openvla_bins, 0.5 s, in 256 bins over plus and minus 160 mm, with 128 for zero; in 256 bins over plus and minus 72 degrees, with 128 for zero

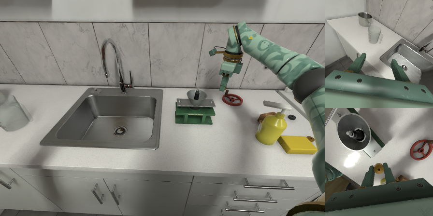R 273 -96 639, 0 78 62, 53 -52 66, 26. L -478 51 307, -47 -6 88, 84 -34 42, 72. Base. Head -28 38. Camera 1400, 0 -79 -62

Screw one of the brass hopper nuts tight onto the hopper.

105 149 154 128 129 128 40 128 128 128 128 128 128 166 128 128 128 128 128
